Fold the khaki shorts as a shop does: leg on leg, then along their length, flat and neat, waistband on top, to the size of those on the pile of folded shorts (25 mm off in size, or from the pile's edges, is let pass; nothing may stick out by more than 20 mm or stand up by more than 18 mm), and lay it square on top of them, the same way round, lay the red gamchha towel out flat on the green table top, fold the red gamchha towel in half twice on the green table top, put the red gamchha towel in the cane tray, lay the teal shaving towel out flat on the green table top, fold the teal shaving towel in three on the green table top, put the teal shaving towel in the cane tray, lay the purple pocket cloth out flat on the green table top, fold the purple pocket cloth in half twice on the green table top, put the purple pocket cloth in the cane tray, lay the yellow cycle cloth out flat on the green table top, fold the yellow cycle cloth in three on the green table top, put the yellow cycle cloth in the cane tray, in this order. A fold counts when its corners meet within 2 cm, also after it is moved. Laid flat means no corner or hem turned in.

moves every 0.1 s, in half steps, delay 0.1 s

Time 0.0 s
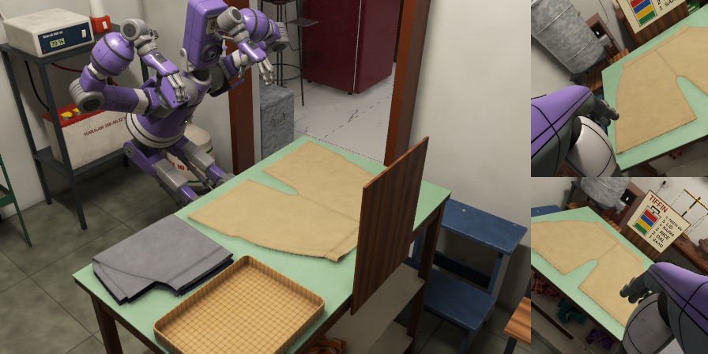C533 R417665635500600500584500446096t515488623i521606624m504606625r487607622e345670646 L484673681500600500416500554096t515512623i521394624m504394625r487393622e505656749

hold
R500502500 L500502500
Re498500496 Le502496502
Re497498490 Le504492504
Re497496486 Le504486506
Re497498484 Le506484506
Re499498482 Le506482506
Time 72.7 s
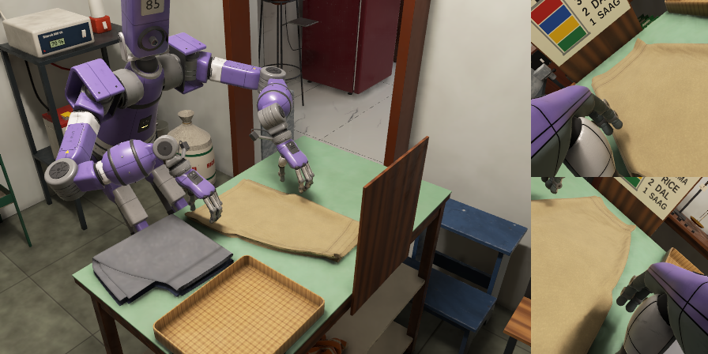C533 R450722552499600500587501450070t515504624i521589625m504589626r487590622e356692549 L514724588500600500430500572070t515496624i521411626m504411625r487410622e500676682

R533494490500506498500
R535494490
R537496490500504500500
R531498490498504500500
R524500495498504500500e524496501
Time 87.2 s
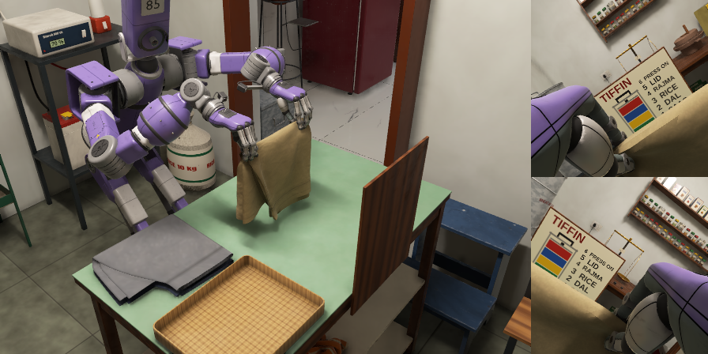C533 R485667539536588470567453442005t515531625i521551626m502550627r487547622e389674550 L519667579535589470433546558003t516468625i522450626m505450627r487452622e500656680

hold
hold
L500498500
hold
hold
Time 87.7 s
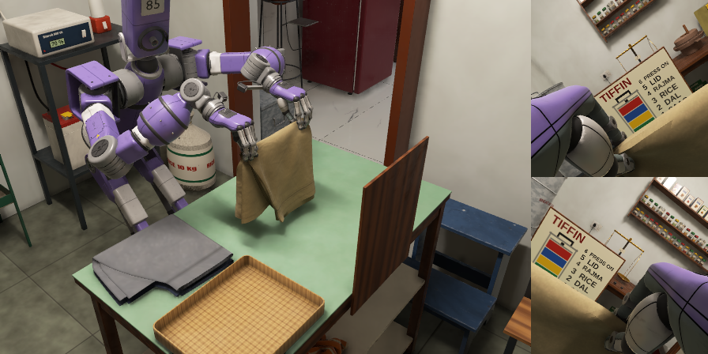C533 R485667539535588470567453442005t515531625i521551626m502550627r487547622e389674550 L519667579535589470433546558003t516468625i522450626m505450627r487452622e500656680

hold
hold
hold
hold
hold
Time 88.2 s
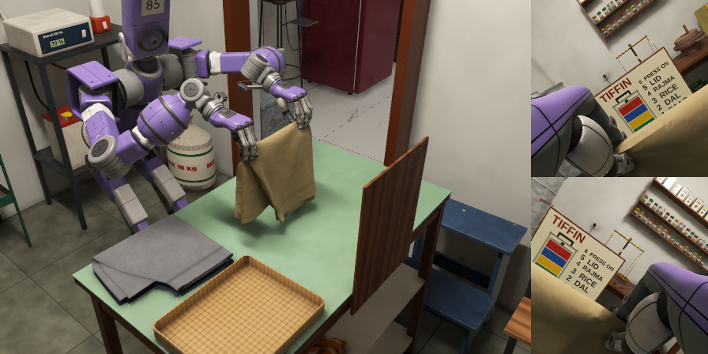C533 R485667539535588470567453442005t515531625i521551626m502550627r487547622e389674550 L519667579535589470433546558003t516468625i522450626m505450627r487452622e500656680

hold
hold
hold
hold
hold
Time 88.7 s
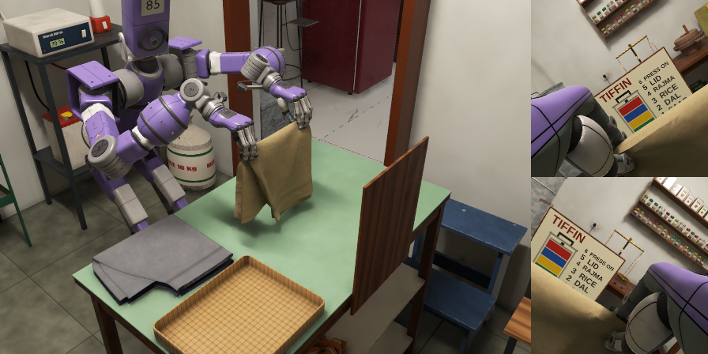C533 R485667539535588470567453442005t515531625i521551626m502550627r487547622e389674550 L519667579535589470433546558003t516468625i522450626m505450627r487452622e500656680

hold
hold
hold
hold
hold
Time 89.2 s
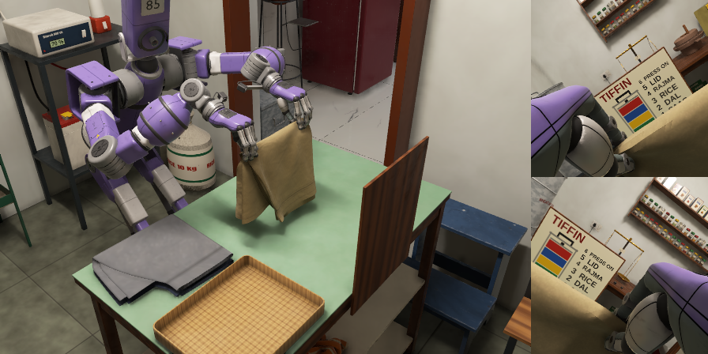C533 R485667539535588470567453442005t515531625i521551626m502550627r487547622e389674550 L519667579535589470433546558003t516468625i522450626m505450627r487452622e500656680

B500497500
B499492499
B498488499
L496498498500500498500 B497484499
B496481499
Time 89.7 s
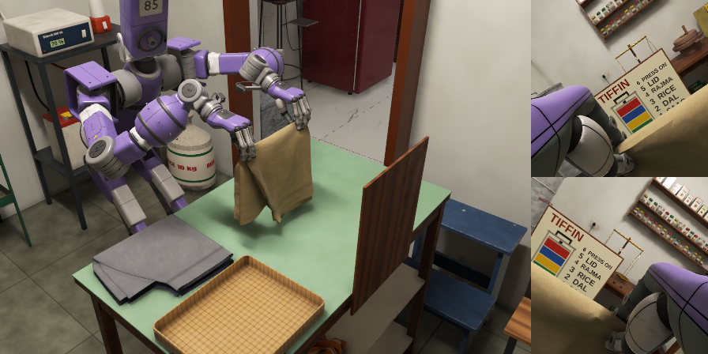C533 R482667537535589470567453442005t515531625i521551626m502550627r487547622e385674547 L516667576535589470433546558003t516468625i522450626m505450627r487452622e497656677

B495477498
B495473498
B495471498
B494468498
B493465497
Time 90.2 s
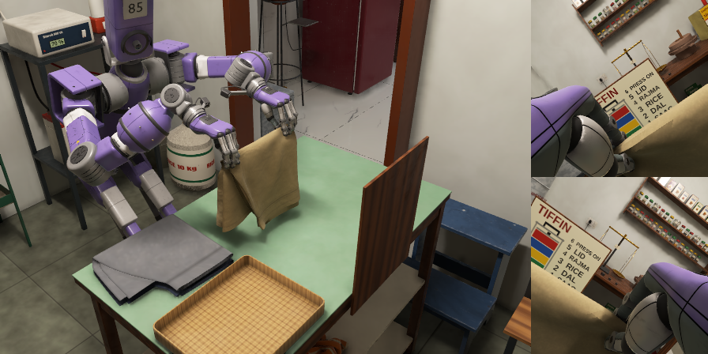C533 R471667528535588470567453442005t515531625i521551626m502550627r487547622e373674538 L505667567535588469434547559003t516468625i522450626m505450627r487452622e486656668

B493463497
B493462497
B493461497
B493460497
B492459497
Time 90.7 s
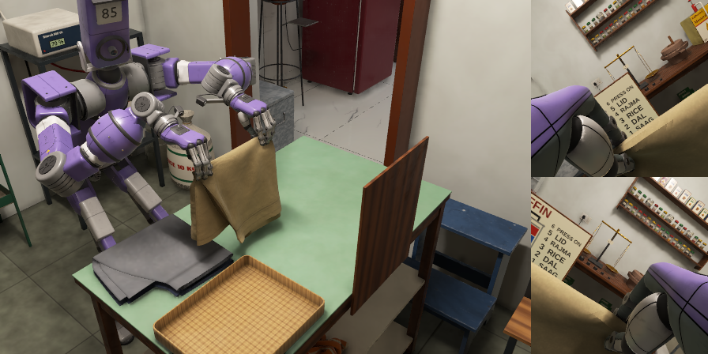C533 R454667515535589469566453441005t515531625i521551626m502550627r487547622e356674526 L489667554535588469434547559003t516468625i522450626m505450627r487452622e470656654

B492460497
B492460497
B493461498
L502500502 B493462498
B494465497
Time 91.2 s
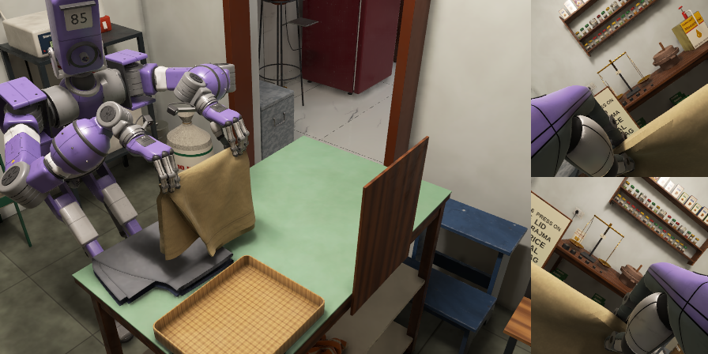C533 R435667501535588469566453441005t515531625i521551626m502550627r487547622e338674513 L470667540535588469435547560003t516468625i522450626m505450627r487452622e453656640

B494466497
B494468498
B494471498
B495474498
B496478498
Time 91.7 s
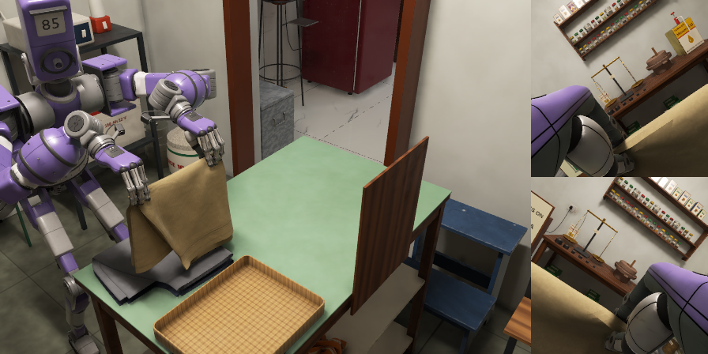C533 R420667490534588469565453440005t515531625i521551626m502550627r487547622e324674503 L456667528534588468436547561003t516468625i522450626m505450627r487452622e440656629

B497481499
B497485499
B498489499
B498493499
hold
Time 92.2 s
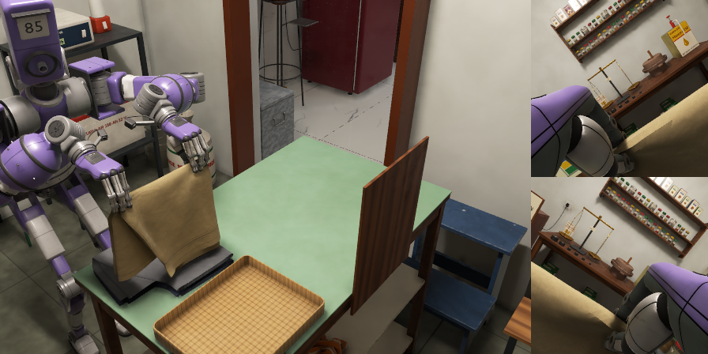C533 R413667485534588468565453440005t515531625i521551626m502550627r487547622e317674499 L449667523534588468436547561003t516468625i522450626m505450627r487452622e434656624

hold
hold
hold
hold
hold
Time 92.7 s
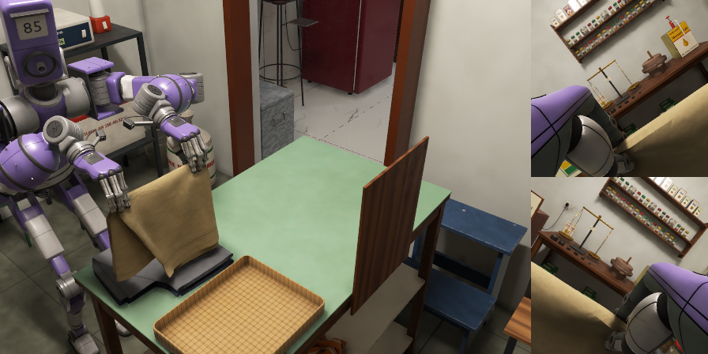C533 R413667485534588468565453440005t515531625i521551626m502550627r487547622e317674499 L449667523534588468436547561003t516468625i522449626m505450627r487452622e434656625

R500500500 L500500500
hold
hold
hold
hold
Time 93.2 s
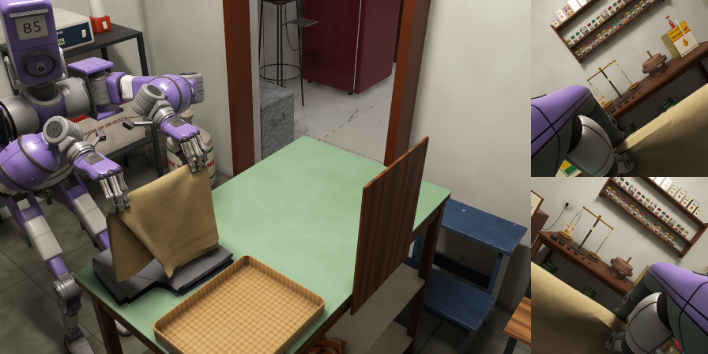C533 R413667485534588468565453440005t515531625i521551626m502550627r487547622e317674499 L449667523534588468436547561003t516468625i522450626m505450627r487452622e434656624

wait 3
R504496498498500498500 L504496500498500498500
R508492496494500494500 L510492495494500494500
R516488493491502490500 L518488493491500490500
R519488491489502487500 L523488489487502487500
R519490491487502485500 L523490489487502485500
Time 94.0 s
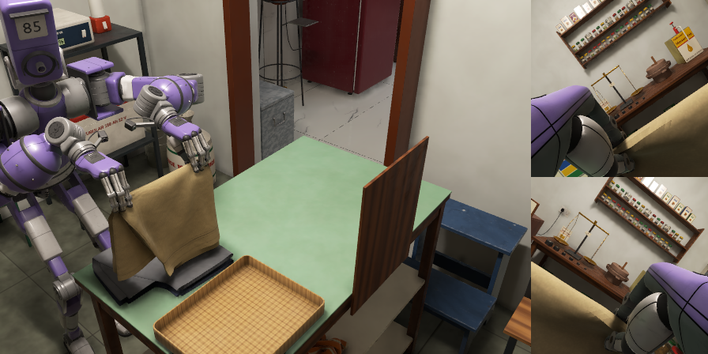C533 R416665483539585463561447442005t515531625i521551626m502550627r487547622e318675499 L452665521539584463439554558003t516468625i522449626m505450627r487452622e434657625

R517492489485502485500 L521494489487500485500
R517496487487502487500 L517496487485500487500
R515500485487500487500 L517498487485500487500
R515502487487500487500 L517500487487500487500
R513500487485500485500 L515502487487500485500
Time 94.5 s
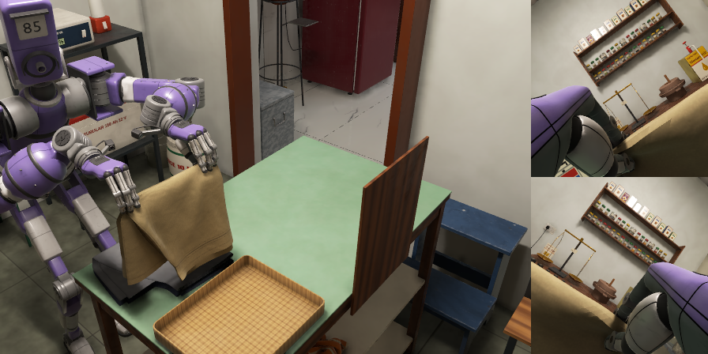C533 R421664479548575454554433448004t515531625i521551626m502550627r487548622e318679500 L457664517548574454446567552003t516468625i522449626m505450627r487452622e435662625

R513500487485500485500 L515502487485500485500
R511502487487500485500 L513502489485500485500
R511502487487500485500 L513500489487500487500e500512500
R511502487487500487500 L511500489487500487500
R507502490489500489500e496510502 L508500492489500489500
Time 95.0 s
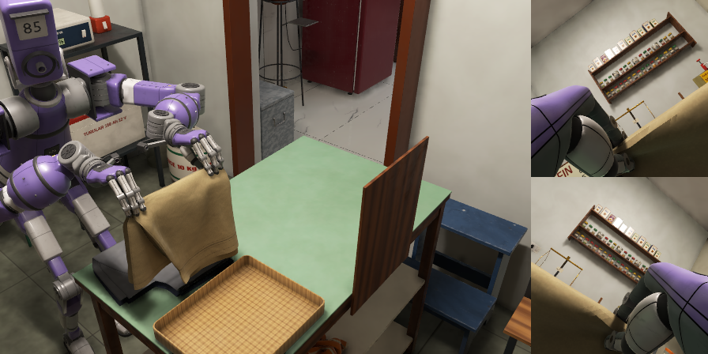C533 R425664476557562446545421457004t515531625i521551626m502550627r487548622e318684501 L461664513557562446456579543003t516468624i522449626m505450627r487452622e434666625

R506500494492500492500 L504502494491500490500
R502500496496500494500 L502500498
hold
hold
hold
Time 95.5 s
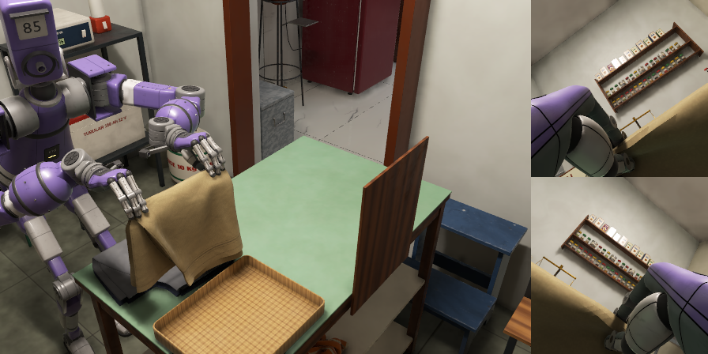C533 R425664475559557443541418460004t515531625i521551626m502550627r487548622e317685502 L461664512559557443459582540003t516468624i522449626m505450627r487452622e434668624

hold
hold
hold
hold
hold
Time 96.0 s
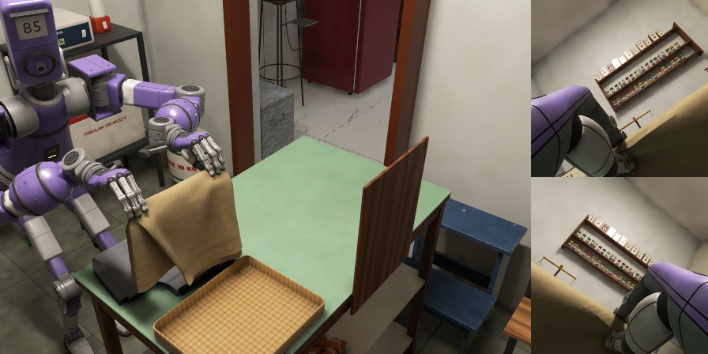C533 R425664475559558444541418460004t515531625i521551626m502550627r487548622e317685502 L461664512559558443459582540003t516468624i522449626m505450627r487452622e434668624

hold
hold
hold
hold
hold
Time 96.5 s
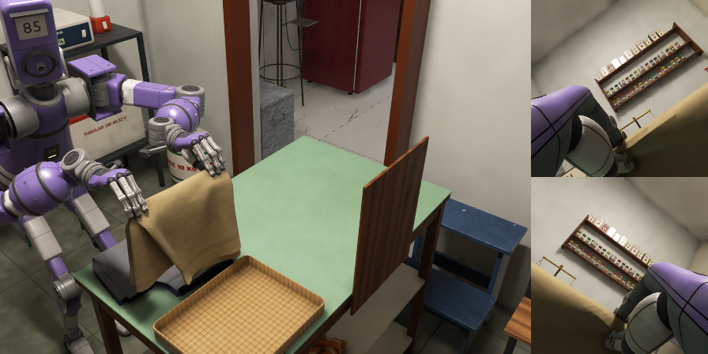C533 R425664475559558444541418460004t515531625i521551626m502550627r487548622e317685502 L461664512559558443459582540003t516468624i522449626m505450627r487452622e434668624

hold
hold
hold
hold
hold
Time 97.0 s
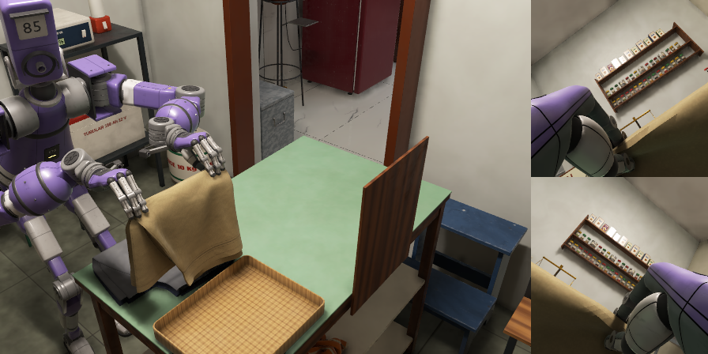C533 R425664475559558444541418460004t515531625i521551626m502550627r487548622e317685502 L461664512559558443459582540003t516468624i522449626m505450627r487452622e434668624

hold
hold
hold
hold
hold
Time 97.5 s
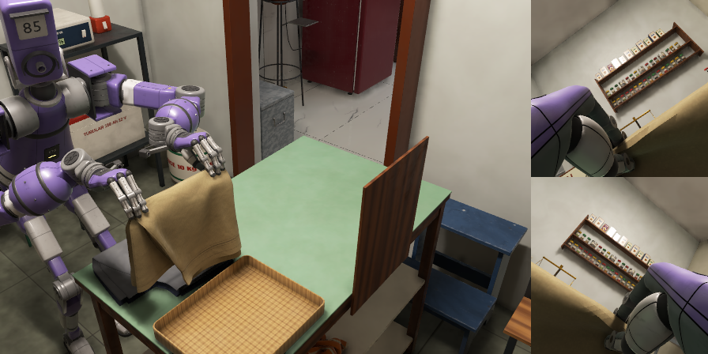C533 R425664475559558444541418460004t515531625i521551626m502550627r487548622e317685502 L461664512559558443459582540003t516468624i522449626m505450627r487452622e434668624

hold
hold
hold
R504496496 L506496496
R509492489 L512494491
R517490483 L517490485
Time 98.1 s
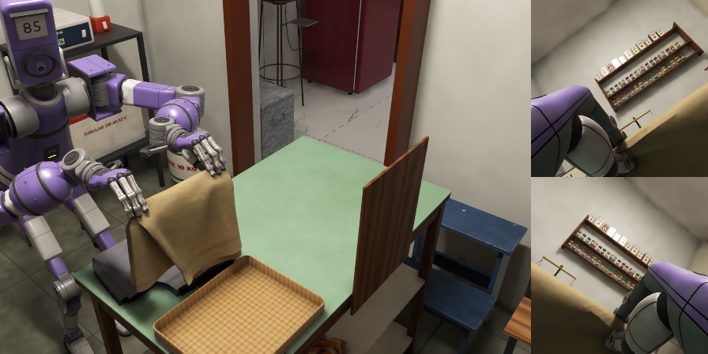C533 R426664474559558444541418460004t515531625i521551626m502550627r487548622e318685502 L462664511559558443459582540003t516468624i522449626m505450627r487452622e434668623

R521490479 L523490481
R525494476 L525492478
R525496474 L527496476
R528500472 L528500472
R528502472 L530502472
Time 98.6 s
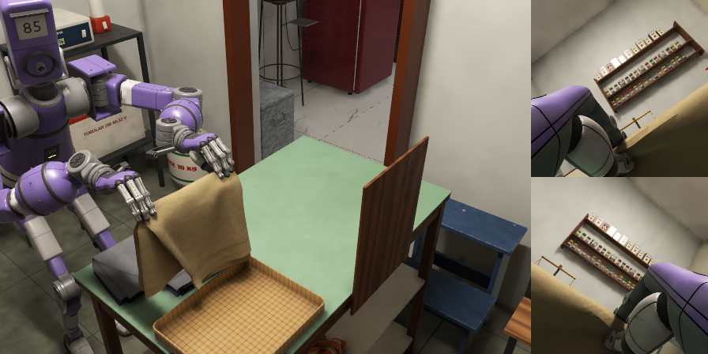C533 R433662468559558444541418460004t515531625i521551626m502550627r487548622e323682503 L469662505559558443459582540003t516468624i522449626m505450627r487452622e432667618

R523506479 L523506479
R513508487 L515510489
R504520496 L504520498e500504496
R496530502e490514499 L498530504
R490532509 L493530510
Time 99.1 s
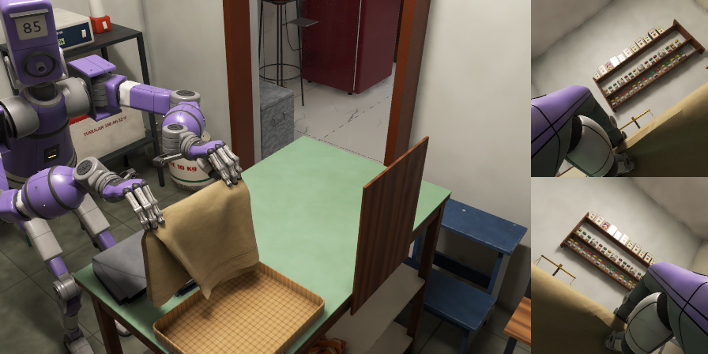C533 R436667465559558444541418460004t515531625i521551626m502550627r487548622e325683505 L472667503559558443459582540003t516468624i522449626m505450627r487452622e432668615

R485524513 L487524515
R479518519 L479516519
R473512522 L475512524
R473512524 L475512524
R477516519 L477518521
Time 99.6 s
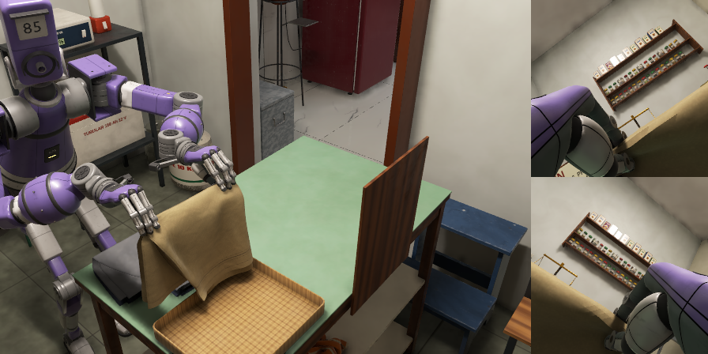C533 R431671470559557443541418460004t515531625i521551626m502550627r487548622e320688504 L467671507559557443459582540003t516468624i522449626m505450627r487452622e433672620

R481522517 L481522519
R483524515 L485524515
R485528513 L487526513
R487530513e482514501 L487528513e501512514
R487530511 L487532515e501512514
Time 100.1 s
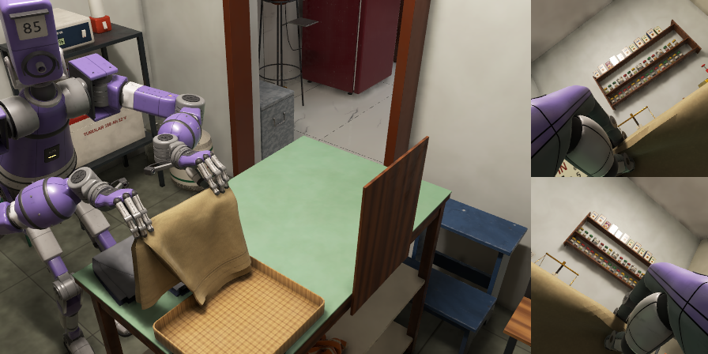C533 R427678474559557443541418460004t515531625i521551626m502550627r487548622e316693504 L463678511559557443459582540003t516468624i522449626m505450627r487452622e433676624

R485530511 L487532515e501514514
R485530513 L487530515
R485528515 L485526515
R483524515 L483524517
R481520515 L483522517
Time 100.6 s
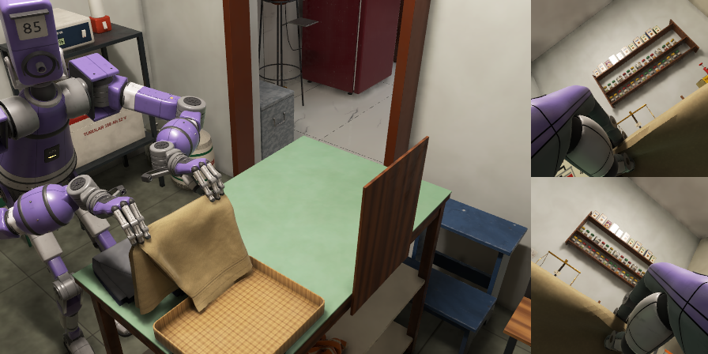C533 R423685478559557443541418460004t515531625i521551626m502550627r487548622e311698505 L459685515559557443459582540003t516468624i522449626m505450627r487452622e433680627

R483516515 L485516515
R487510511 L489510513
R492506506 L494506508
hold
hold
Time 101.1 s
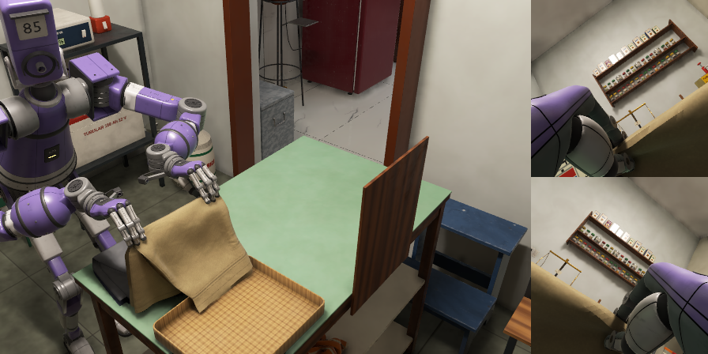C533 R420688480559557444541418460004t515531625i521551626m502550627r487548622e309700505 L456688518559557443459582540003t516468624i522449626m505450627r487452622e433682630

hold
L500498500
hold
hold
hold
R496500504 L496502504
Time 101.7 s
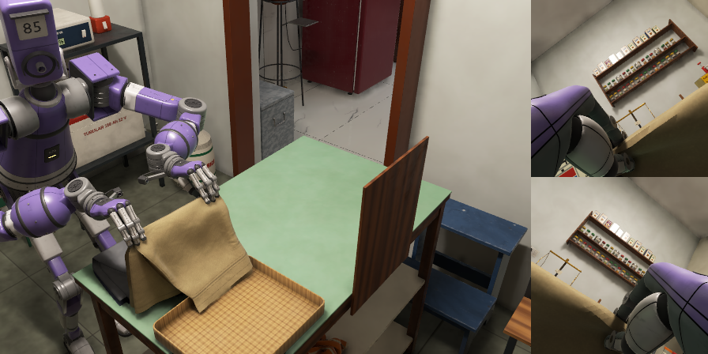C533 R420688480559558444541418460004t515531625i521551626m502550627r487548622e309700505 L456688518559558443459582540003t516468624i522449626m505450627r487452622e433682630

R488504509 L491506511
R481510515 L483510517
R477514519e480506499 L479514521e501504514
R477518521 L477518523e501504516
R477518521 L477516521
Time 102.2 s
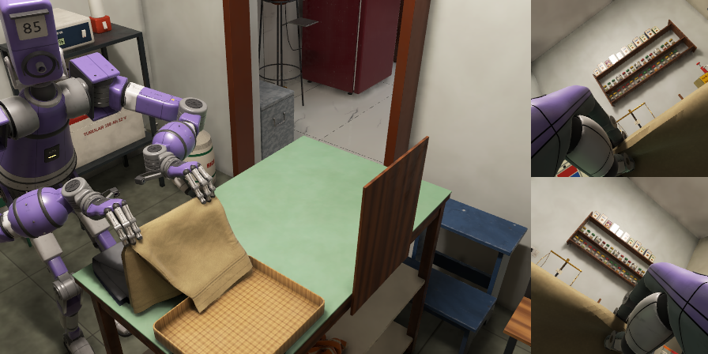C533 R416691484559557443541418460004t515531625i521551626m502550627r487548622e305702506 L452691522559557443459582540003t516468624i522449626m505450627r487452622e433683633

R475520522 L477518521
R475518522 L477520523
R477520521 L477520523
R477520521 L477520521
R477522519 L479522521
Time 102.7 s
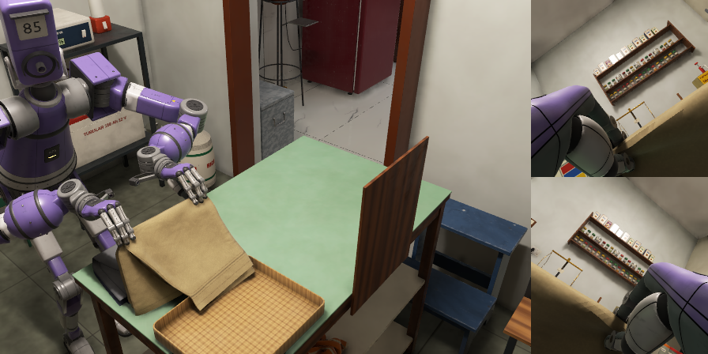C533 R410696490559557444541418460004t515531625i521551626m502550627r487548622e299706507 L446696528559557443459582540003t516468624i522449626m505450627r487452622e433687637

R477522519 L479522521e497508512
R479524519 L479524521e497508512
R479524519 L479522519e497510512
R479526519 L479526519e495514512
R479524519 L481524519e495514512
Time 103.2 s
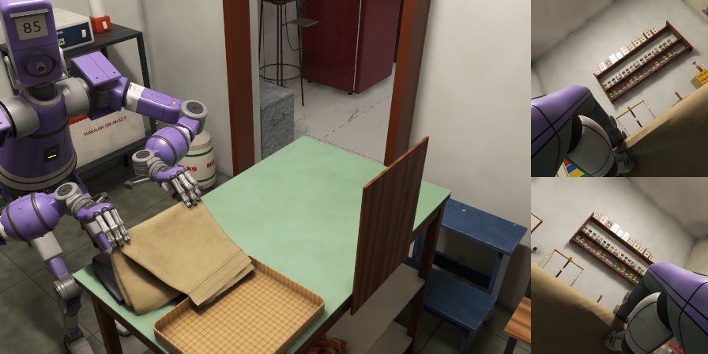C533 R404702495559557444541418460004t515531625i521551626m502550627r487548622e294709509 L440702533559558443459582540003t516468624i522449626m505450627r487452622e432690640

R479524519 L479524521e495514512
R479526519 L479526521e495514512
R479524519 L479524519e495512510
R479524519 L481524519
R479526519 L481524519
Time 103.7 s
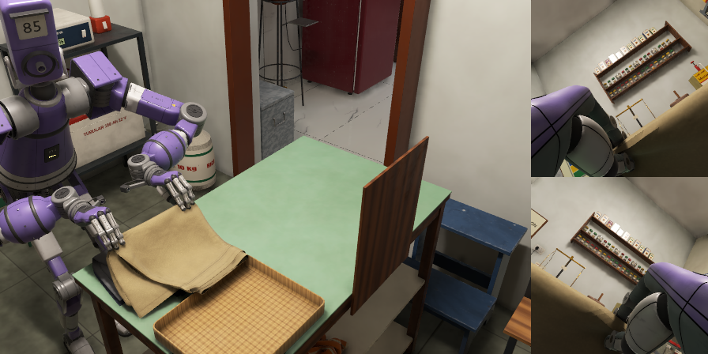C533 R399708500559557444541418460004t515531625i521551626m502550627r487548622e289712512 L435708538559557443459582540003t516468624i522449626m505450627r487452622e430693643

R479526519 L479526519
R479526517e482506505 L479526519
R479526517 L481526519
R481524517 L481526519
R481526519 L481526519
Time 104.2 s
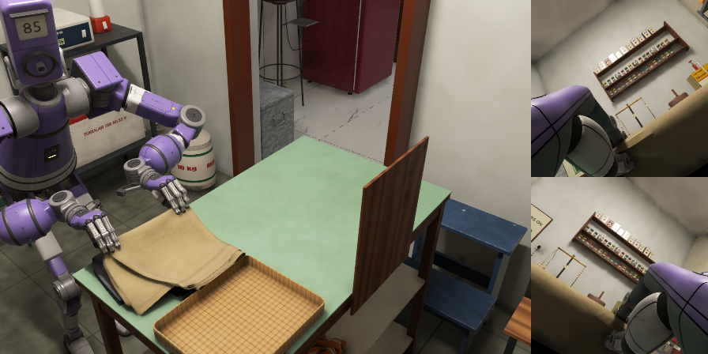C533 R394715505559557444541418460004t515531625i521551626m502550627r487548622e285715514 L430715543559557443459582540003t516468624i522449626m505450627r487452622e428698646

R479526519 L481524519
R479524519 L479524519e494508508
R479524519 L479524521
R479524517 L481524519
R483520515 L483520517
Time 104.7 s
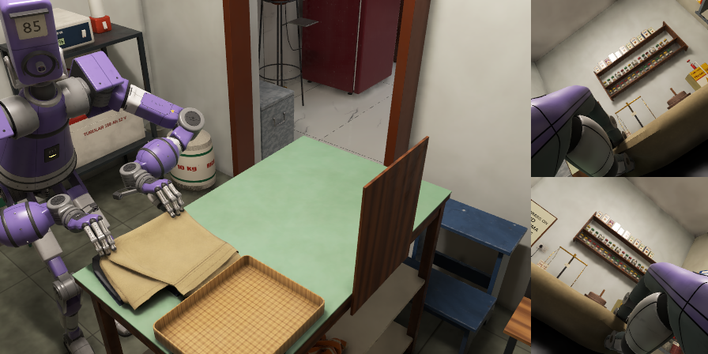C533 R389722510559557444541418460004t515531625i521551626m502550627r487548622e280717517 L425722548559558443459582540003t516468624i522449626m505450627r487452622e426701648

R489514511 L487514513
R492508506
hold
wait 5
R498500500 L498502502
R496502502 L496504504
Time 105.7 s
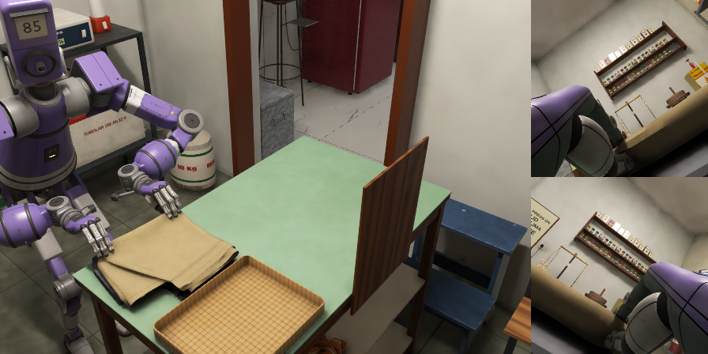C533 R387724512559557444541418460004t515531625i521551626m502550627r487548622e278718518 L423724549559558443459582540003t516468624i522449626m505450627r487452622e425702649

R490506507 L492506506
R488506509 L488506509498500498500
R487508509498500498500e492498498 L487506509
R488508509 L488508509
R488508507 L488508509
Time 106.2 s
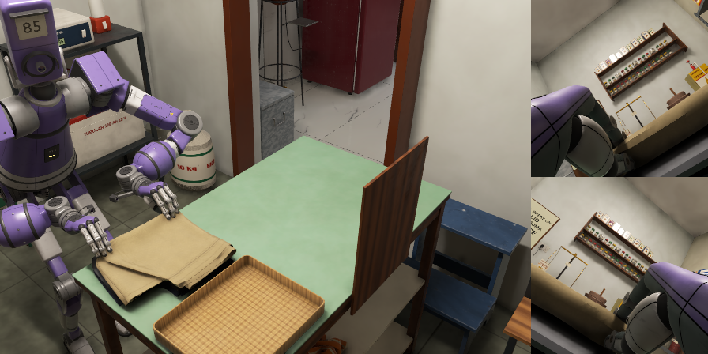C533 R385725513560556443541417461004t515531625i521551626m502550627r487548622e276718519 L421725551559556443459583539003t516468624i522449626m505450627r487452622e424704650

R488508507 L488508509
R488506507 L488506509500500498500
R490504507 L492506506
Le502498498
hold
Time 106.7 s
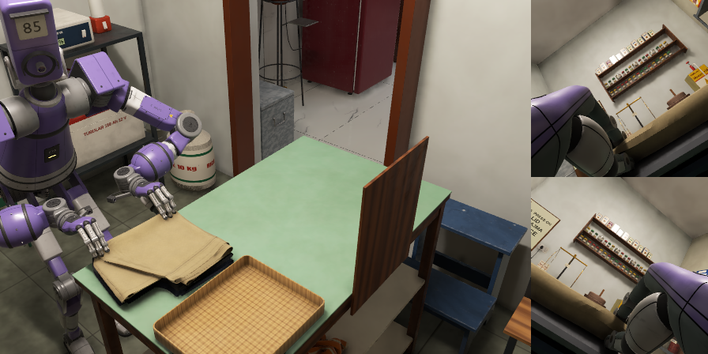C533 R382727515560556443541417461004t515531625i521551626m502550627r487548622e275718520 L418727553560556443460583539003t516467624i522449626m505450627r487452622e424705650

hold
Rt504537484i498477489 L500500502t503464484
R498500500t502528489i499486493m502494494r500505500 Lt502472489i498514494m499506495r500496500
Rt500509497i500504500m501507498r500510500 L498500502t500491497i499496500m498491500r500486501
Rt499495500i500513500m501516498r499518500 Lt499506500i499486500m499486499r500484500
Rt499493500i499516500m501515499r501514500 Lt498508500i498484500m500487499r501487499
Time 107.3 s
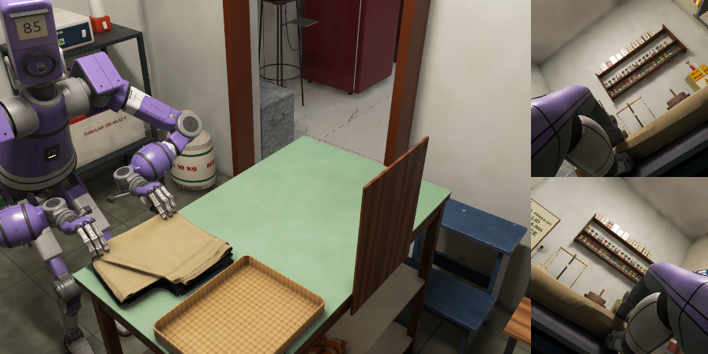C533 R382727515560556443541417461007t516533624i522555626m503556626r487554622e274718520 L418727553560556443460583539007t516466624i523445627m504444627r487443622e424705650

Rt499490500i499515498m501513499r501508499 Lt498510500i498485498m501487498r501491499
Ri500507499m501505500r501505499 Lt499509500i499492499m500494499
R498500504t500494500i500501499m500501500 L498502504t499509501i500498500r500497500
R492500508t500494501m500498500 L492502508t499509501i500502500m500501500
R485500515 L485502515t499509501
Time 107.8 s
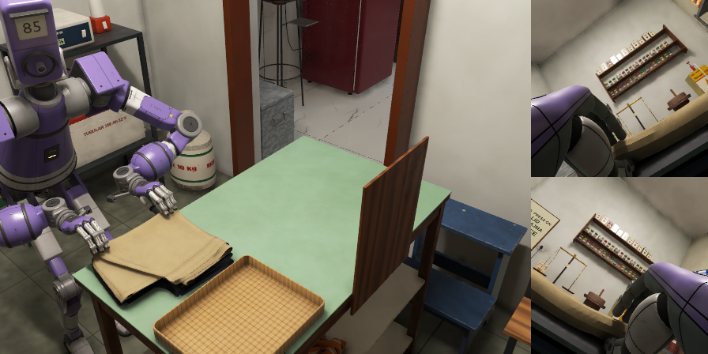C533 R382726516560556443541417461028t515526623i521569625m504569625r488568621e274718520 L418726553560556443460583539026t515472623i521430626m504431625r488432621e424705650

R479500521m500499500 L477502519500500502500
R475500524t500497501 L475502524502500502500t499509501
R475500524500500502500 L473500524t499508502
R475498522502500502500t500499501 L475498524502500502500t500500501e498502506
R479496519504500504500t500502500 L477496521502500504500t501495500
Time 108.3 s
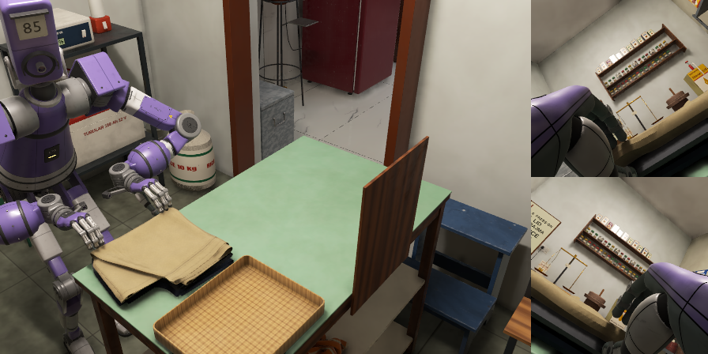C533 R376726521559557443541418461031t515522625i521569625m504568625r488568621e270719522 L412726559559557443459582540034t514481625i521432625m504432625r488431621e422707653

R481490519506500508500t500503499 L481490517506500506500
R483484519509500510500t500503499e500494496 L483484515509500510500t501496499
R483476515511500511500t500502500 L483476515511500511500t500498500
R488478509511500509500 L487476511511500511500
R496488504 L494484504506500508500
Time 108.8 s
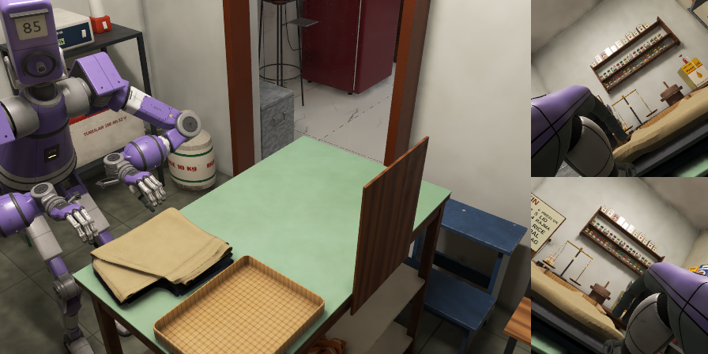C533 R371723526555565448547424455028t515525624i521569625m504568625r488568621e269717521 L407723564555565447453576545028t515475624i521432625m504432625r488431621e423705654

hold
hold
hold
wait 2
L500502502
hold
